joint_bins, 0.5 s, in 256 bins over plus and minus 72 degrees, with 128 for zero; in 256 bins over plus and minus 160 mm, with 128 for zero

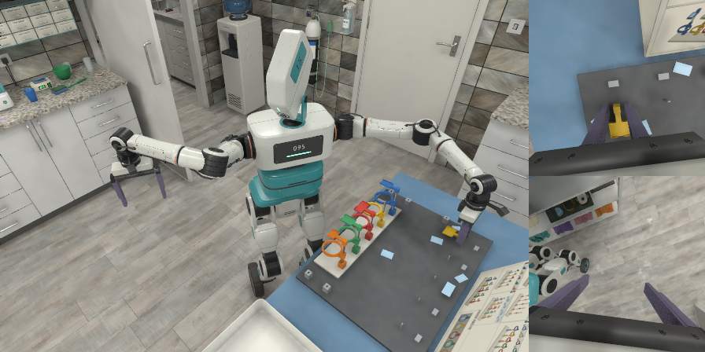R joints 117 16 67 97 62 100 59, 171 -604 235, 0 0 -100, 0 -100 0, 128. L joints 102 56 -112 58 -80 81 -150, 547 514 37, 5 3 -100, 50 -87 0, 34. Torso joints 326. Base. Camera 1174 -387 1079, -75 18 -64, 27 96 -5

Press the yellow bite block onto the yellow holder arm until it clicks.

128 128 128 128 128 128 128 255 128 128 128 128 128 128 128 1 128 128 128 128
